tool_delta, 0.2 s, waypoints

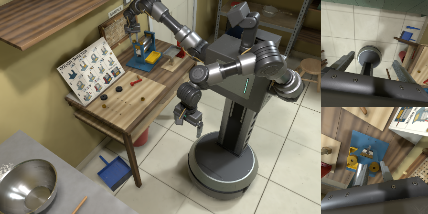R -243 1004 1606, 0 100 0, -100 0 -10, 33. L 76 885 691, 0 100 0, -75 0 66, 110. Base. Camera 1213, -4 73 68, 100 5 0

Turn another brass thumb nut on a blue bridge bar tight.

R500500501500500471483 L500500500 B500500500
